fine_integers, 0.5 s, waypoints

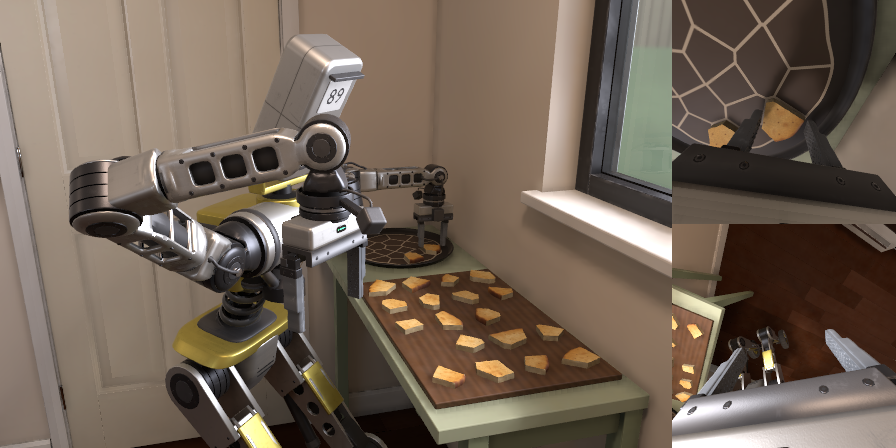R 358 -345 317, 0 0 -100, -13 -99 0, 110. L 89 698 30, 1 -6 -100, 71 70 -3, 60. Base. Camera 729 -940 650, -49 82 -31, 86 51 -2
35755,-34475,31741,-31330,1978,41,11000,8916,69752,2958,11959,28646,-770,5966,0,0,0

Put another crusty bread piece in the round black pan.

35766,-34467,31735,-31327,1978,41,11000,21561,57870,6283,15660,26753,-133,6366,5,2,-2
